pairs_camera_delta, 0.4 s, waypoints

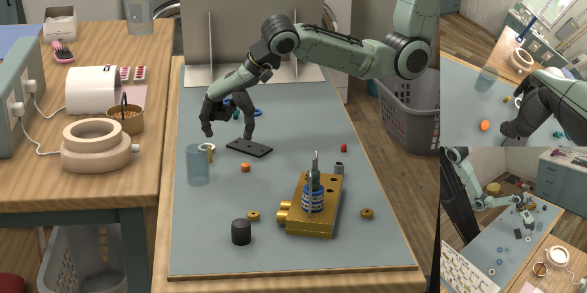R 18 -34 1691, 6 89 44, -96 -7 26, 47, tips 20 10 148, 19 102 150, 8 52 90, -13 48 80. Base. Camera 808, -3 -90 -44

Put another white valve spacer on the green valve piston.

position x=-51 y=+7 z=+85 rotation rx=+0.1 ry=+5.6 rz=+3.9 grip=-1 thumb thumb_x=+0 thumb_y=+0 thumb_z=+0 index index_x=+0 index_y=-1 index_z=+0 middle middle_x=+0 middle_y=+0 middle_z=+0 ring ring_x=+0 ring_y=+0 ring_z=+0 | base forward=+0 left=+0 turn_left=+0.0
